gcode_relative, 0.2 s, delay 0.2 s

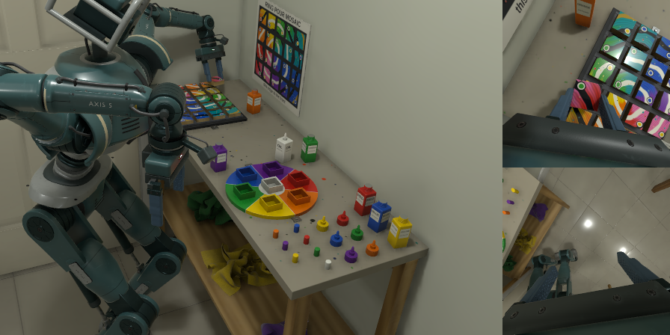R 361 -411 301, 0 0 -100, 0 -100 0, 110. L 142 720 80, 30 -24 -92, -60 -80 1, 47. Base. Camera 661 -1218 923, -15 84 -53, 97 22 7

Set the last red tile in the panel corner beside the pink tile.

T2 G91 G1 X-32.5 Y-22.7 Z1.3 A-0.5 B-0.2 C-21.2 S39.1
